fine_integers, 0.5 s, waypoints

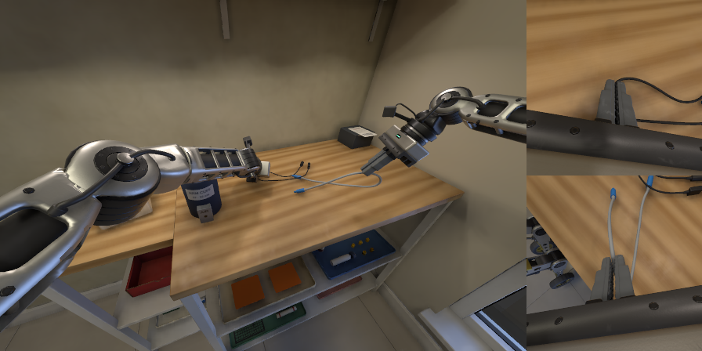R 468 -385 127, 20 51 -84, 94 -35 1, 5. L 673 -105 17, 70 -24 -67, -32 -95 0, 2. Base. Head -12 35. Camera 126 -18 399, 80 -16 -58, -20 -98 0
46832,-38510,12695,-22510,-15617,-6754,488,67332,-10466,1699,27198,-4514,12033,210,0,0,0,-2023,6187

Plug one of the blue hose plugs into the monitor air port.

46249,-39088,12871,-22406,-15734,-6684,0,67339,-10471,1725,27193,-4508,12041,0,1,1,4,-2025,6181
